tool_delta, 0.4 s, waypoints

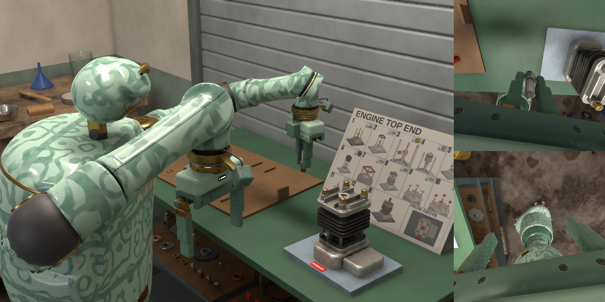R -37 488 841, 0 100 0, -65 0 -76, 110. L 184 617 1424, -1 100 0, 44 0 -90, 20. Base. Camera 833, -1 38 93, 100 3 0

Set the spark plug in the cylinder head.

R500500500500500500500 L505620464499501466481 B500500500
